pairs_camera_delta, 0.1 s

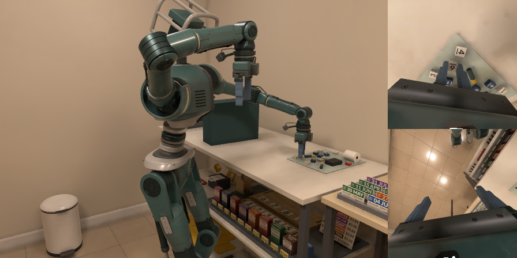R 160 -97 1047, 2 97 24, 36 -23 90, 110. L 535 127 1613, 2 97 24, 55 -21 81, 21. Base. Camera 562, -2 -97 -24

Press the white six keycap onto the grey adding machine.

R: position x=+0 y=+0 z=+0 | L: position x=-4 y=-41 z=-4 rotation rx=+0.0 ry=-0.5 rz=-0.1 grip=-9 | base forward=+0 left=+0 turn_left=+0.0
